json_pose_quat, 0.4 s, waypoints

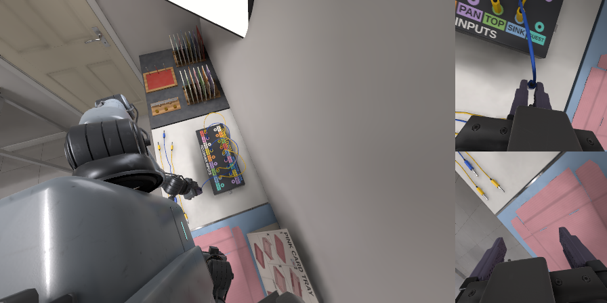R 38 -54 228, -22 17 -96, 78 -57 -28, 94. L 93 224 132, 32 -15 -94, -2 -99 15, 15. Head 64 68. Camera 185 51 994, 16 34 -93, 90 -44 0
{"right": {"position": [0.038, -0.054, 0.228], "rotation": [0.127, -0.882, -0.449, 0.062], "gripper": 0.094}, "left": {"position": [0.093, 0.224, 0.132], "rotation": [0.075, 0.984, 0.004, 0.163], "gripper": 0.015}, "head": [1.117, 1.187]}

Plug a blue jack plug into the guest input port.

{"right": {"position": [0.039, -0.054, 0.228]}, "left": {"position": [0.196, 0.213, 0.121], "rotation": [0.022, 0.944, -0.059, 0.323], "gripper": 0.000}}
